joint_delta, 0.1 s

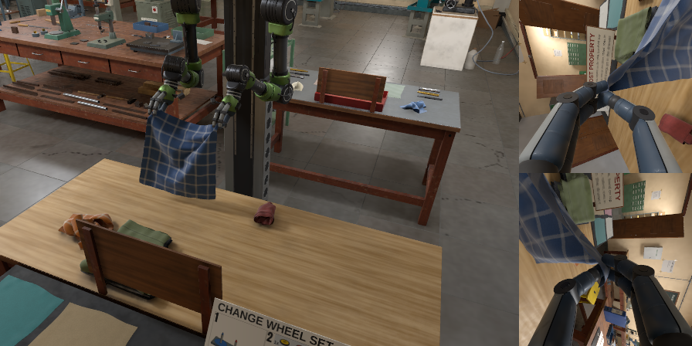R joints -16 -12 136 -8 -96 14, 528 -150 1164, 93 0 -36, 36 -1 93, 0, tips 0 -3 145, 12 3 147, -12 3 147. L joints -16 -12 136 -8 -96 13, 527 139 1165, 93 -1 -37, -37 0 -93, 0, tips 0 -1 143, 12 -4 148, -12 -1 145. Torso joints 788. Base. Camera 1785 780 1832, -80 -29 -53, -36 93 3

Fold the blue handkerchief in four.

R510505492506502493500t500527482i500476487m500476486 L498509490499499501500t500477484i500525485m500519489 B465522500
